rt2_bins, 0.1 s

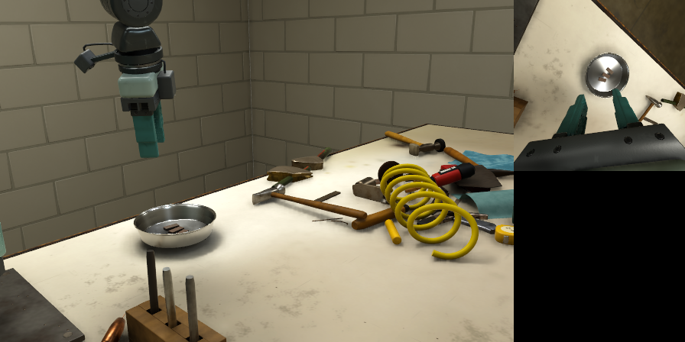R 269 286 1099, 0 23 -97, 0 97 23, 44. Camera 449 -458 1264, -2 96 -28, 100 1 -3

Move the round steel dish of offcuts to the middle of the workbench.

0 131 123 110 132 128 128 137
